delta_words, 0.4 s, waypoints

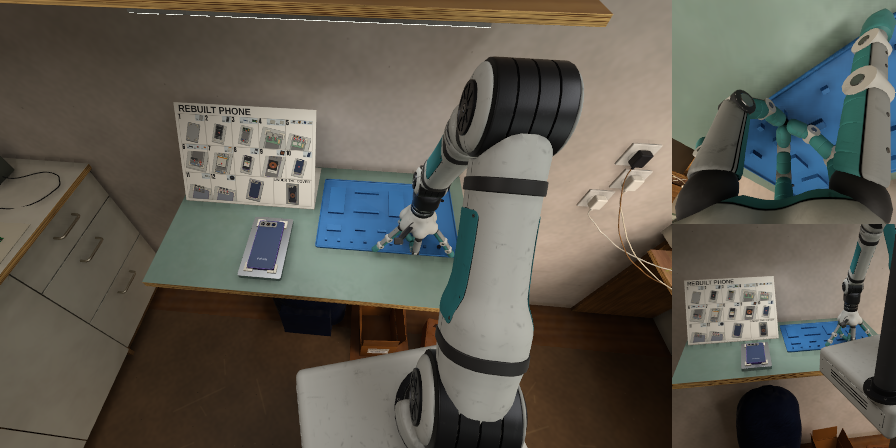R 220 796 538, 0 100 0, 8 0 100, 7, tips 0 -11 132, 106 -34 136, 7 9 133, -7 9 133, -106 -34 135. Base. Camera 817, 0 80 61, 100 0 0

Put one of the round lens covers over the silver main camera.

R left 137 up 29 away 20 close 3t500501499i503499497m499499499r501499499l500500499 B500500500
